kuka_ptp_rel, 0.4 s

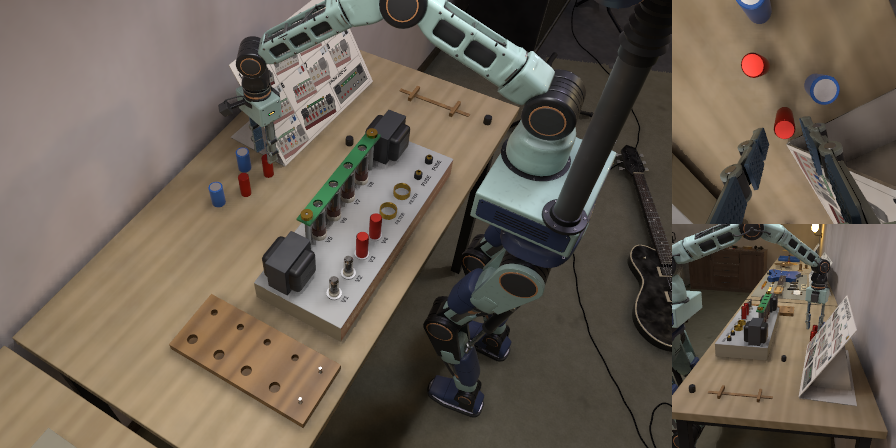R joints -6 59 21 65 -21 59 -44, 635 186 912, 0 0 -100, 95 -30 0, 42. Torso joints 416. Base. Camera -101 1049 2040, 32 -52 -79, -85 -52 0

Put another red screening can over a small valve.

PTP_REL {A1 -0.45, A2 3.13, A3 -0.75, A4 -0.41, A5 -0.58, A6 -2.80, A7 0.28}
GRIP(50.4)
